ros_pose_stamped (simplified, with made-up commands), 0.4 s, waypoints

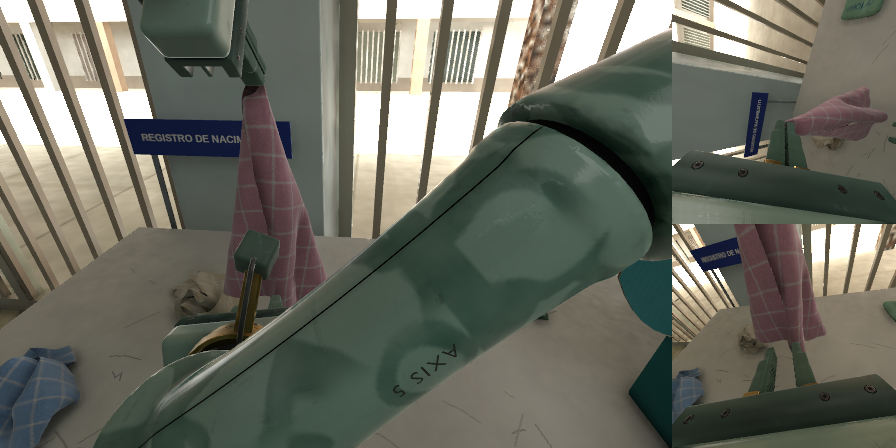R 485 114 199, 89 20 -40, 22 -98 0, 22. L 564 120 436, 82 -1 -58, -58 0 -82, 2. Base. Head 5 28. Camera 228 8 447, 88 8 -47, 9 -100 0
right_pose: {position: {x: 0.4850, y: 0.1141, z: 0.1992}, orientation: {x: -0.833, y: -0.091, z: -0.542, w: 0.058}}
right_gripper: {position: 0.0219}
left_pose: {position: {x: 0.5636, y: 0.1197, z: 0.4358}, orientation: {x: -0.625, y: 0.630, z: -0.327, w: 0.324}}
left_gripper: {position: 0.0015}
base: {forward: 0.0000, left: 0.0000, turn_left: 0.000}
head: {pan: 0.086, tilt: 0.489}

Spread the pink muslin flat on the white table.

right_pose: {position: {x: 0.5006, y: 0.1118, z: 0.1896}, orientation: {x: -0.833, y: -0.091, z: -0.542, w: 0.058}}
left_pose: {position: {x: 0.5639, y: 0.1194, z: 0.4356}, orientation: {x: -0.626, y: 0.631, z: -0.325, w: 0.322}}
left_gripper: {position: 0.0000}
base: {forward: -0.0001, left: -0.0002, turn_left: 0.000}
